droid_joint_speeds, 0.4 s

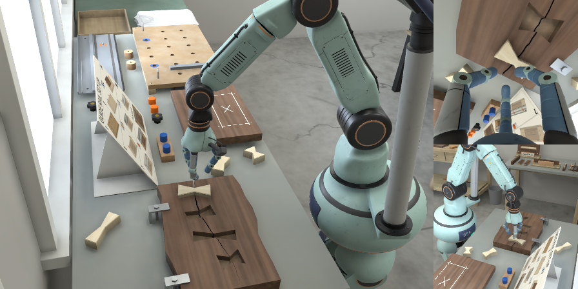R joints -8 17 115 -2 40 -10, 412 57 107, 0 0 -100, 94 33 0, 36, tips 0 -25 146, 23 13 146, -22 13 146. Torso joints 269. Base. Camera 298 1058 916, 5 -81 -58, -100 -9 3

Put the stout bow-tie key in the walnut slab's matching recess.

[0.38, -0.17, 0.25, 0.08, -0.09, -1.52, 0.64, 0.000, -0.012, -0.001, 0.000, 0.000, 0.000, 0.000, 0.000, 0.000, 0.000, 0.000, 0.000, 0.000]
